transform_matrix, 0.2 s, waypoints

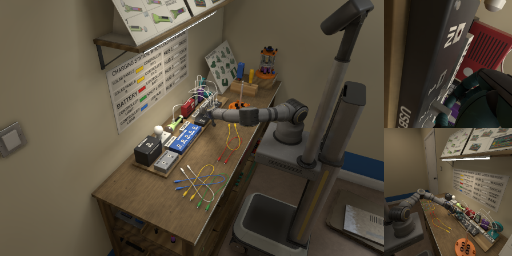R 575 -112 62, 0 -90 -44, 99 4 -9, 5, tips 15 26 91, 15 49 92, 5 38 53. Base. Camera -6 1222 1002, 37 -71 -60, -89 -46 0
matrix: -0.102 0.995 -0.004 0.575 0.438 0.042 -0.898 -0.112 -0.893 -0.093 -0.440 0.062; gripper: 0.005; thumb: 0.015 0.026 0.091; index: 0.015 0.049 0.092; middle: 0.005 0.038 0.053
base: 0.000 0.000 0.000

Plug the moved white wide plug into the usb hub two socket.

matrix: -0.088 0.996 0.003 0.575 0.462 0.044 -0.886 -0.093 -0.882 -0.076 -0.464 0.094; gripper: 0.015; thumb: 0.015 0.021 0.091; index: 0.014 0.058 0.091; middle: 0.005 0.037 0.058
